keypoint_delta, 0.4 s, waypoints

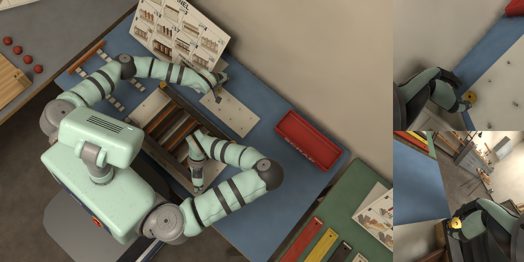R 77 1392 270, 0 100 0, -4 0 -100, 20, tips 13 23 104, 21 55 105, 5 55 105. L 166 1428 674, 0 100 0, -67 0 -74, 36, tips 13 -15 104, 20 -64 105, 5 -64 105. Base. Camera 2305, 5 95 32, 100 -5 0

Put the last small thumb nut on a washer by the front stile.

R500501500499500485500500513t501513497i499494498m500494498 L499534500503500504497500497t500500500i500500500m500500500
